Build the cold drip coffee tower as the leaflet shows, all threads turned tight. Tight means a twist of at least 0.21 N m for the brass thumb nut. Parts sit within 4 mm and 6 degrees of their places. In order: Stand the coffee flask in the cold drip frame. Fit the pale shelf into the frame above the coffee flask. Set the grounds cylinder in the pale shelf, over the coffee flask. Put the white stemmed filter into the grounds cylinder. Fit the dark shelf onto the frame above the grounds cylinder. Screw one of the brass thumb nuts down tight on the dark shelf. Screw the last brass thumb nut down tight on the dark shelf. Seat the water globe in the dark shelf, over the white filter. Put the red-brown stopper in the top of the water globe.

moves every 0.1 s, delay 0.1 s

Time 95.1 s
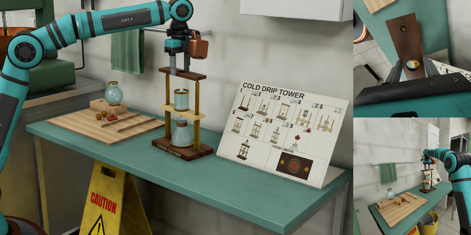C518 R506597676501600500576499565053

hold
R499507500
R499503500
R499499500
R499496500
hold
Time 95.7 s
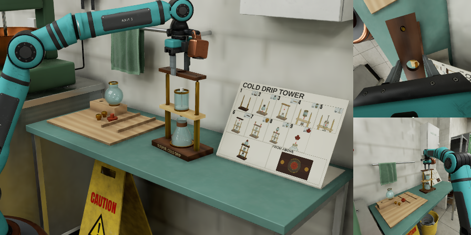C518 R506597676500600500576500565053

hold
hold
hold
hold
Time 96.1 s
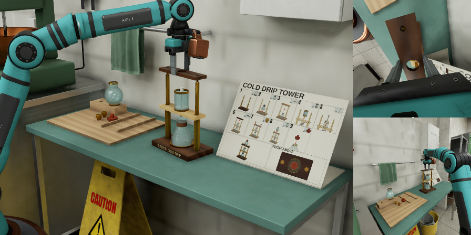C518 R506597676500600500576500565053

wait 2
R499499500
R499500500
R499502500
R498504501
R498505501
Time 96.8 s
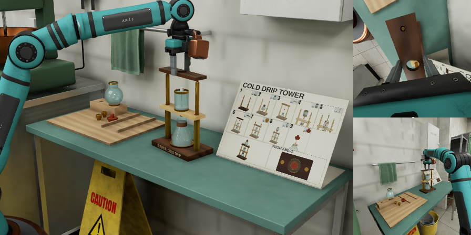C518 R506598676500600500576501565053

R498506501
R499505500
R499504500
hold
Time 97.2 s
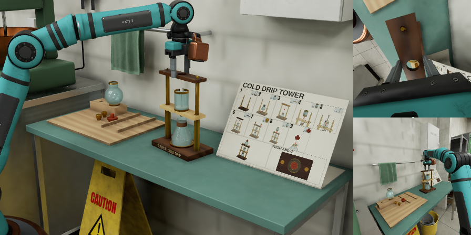C518 R506600676500600500576500565053

hold
hold
R498499500500500500515
hold
hold
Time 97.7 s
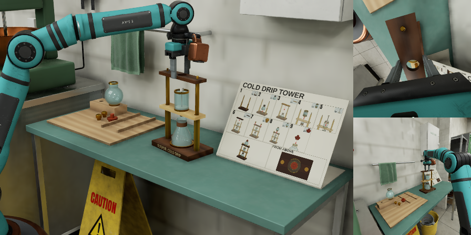C518 R506600676500600500576500565053

hold
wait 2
R499491500
R498484500
R491476498500495500500
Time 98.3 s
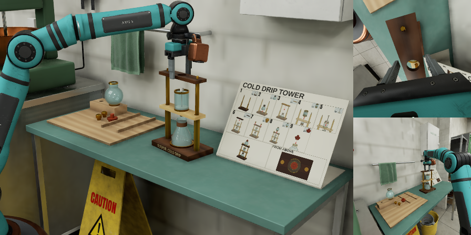C518 R506600676500600500576501565068

R480474496500488500500
R461478491500475500500
R446485487500464500500
R434493485500456500500
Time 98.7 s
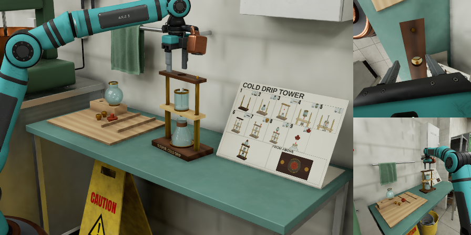C518 R501593674499600500568501573068

R431498486500452500500
R434504493500451500500
R440508501500450500500
R448513511500449500500
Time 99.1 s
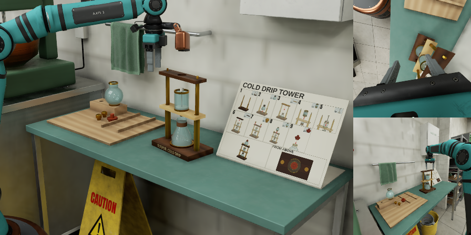C518 R480592670500600499522501598068

R455517520501449500500
R461521528501449500500
R465523534501450500500
R470526540500450500500
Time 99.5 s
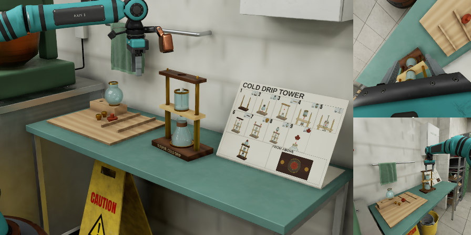C518 R464598675500600500464500593068

R473527544500450500500
R476529547500450500500
R476530548501450500479
R476530548501450500500
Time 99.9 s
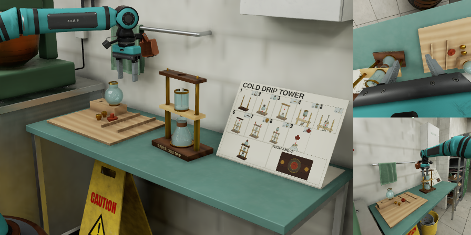C518 R455607689500600499419501558068

R476530548501450500500
R477530548500450501500
R477529548500450501500
R477529548501450501500
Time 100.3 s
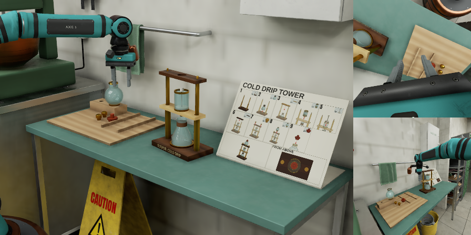C518 R447617704501600499400501504047

R477530548501449500500
R477530548501449500500
R477530548501449500500
R477530548501450501500
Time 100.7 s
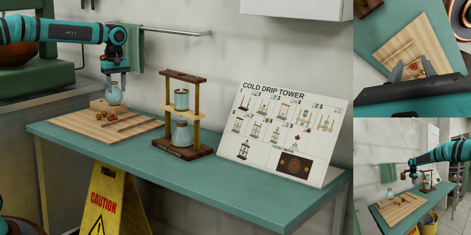C518 R439628720501600500415500448047

R477530548500450501500
R476530547500450501500
R477530548500450500500
R477530547501450500500
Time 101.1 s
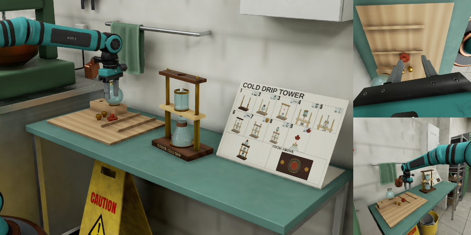C518 R432638736500600499457500410047

R477530547501450500500
R477529546501451501500
R478528544500452501500
R481524539500458500500
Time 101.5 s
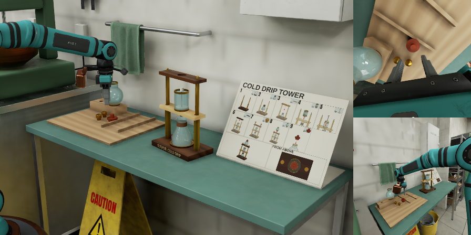C518 R424648752500600500514500401047

R484520533500465500500
R488514523501475500500
R492509515501483500500
hold
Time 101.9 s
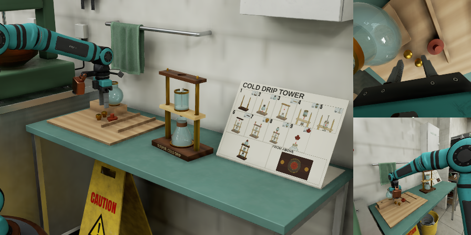C518 R418656764500600500554500416047

hold
R499499500
hold
hold
hold
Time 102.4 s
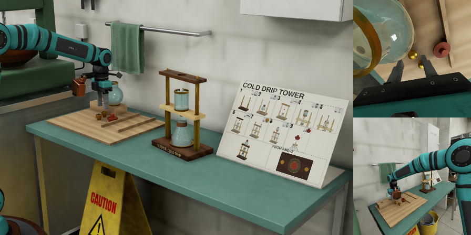C518 R417657766500600500561500420047

hold
R501498498
hold
R501499498
R501499498
hold
